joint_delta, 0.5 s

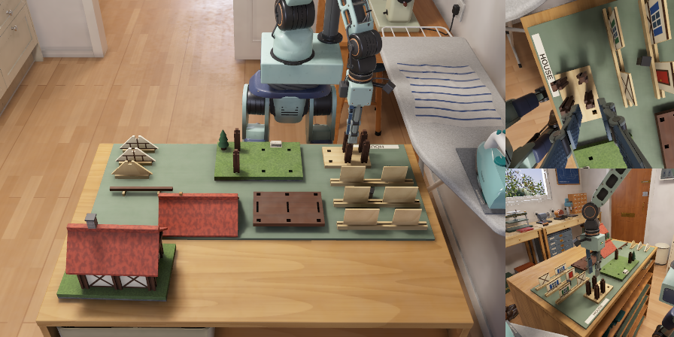R joints -17 19 8 122 -4 39 -63, 396 164 132, 1 0 -100, 100 1 1, 32. Torso joints 436. Base. Camera 1638 -92 1069, -75 -2 -66, -2 100 0

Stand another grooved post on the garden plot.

R500511499505498482500500 B500500500
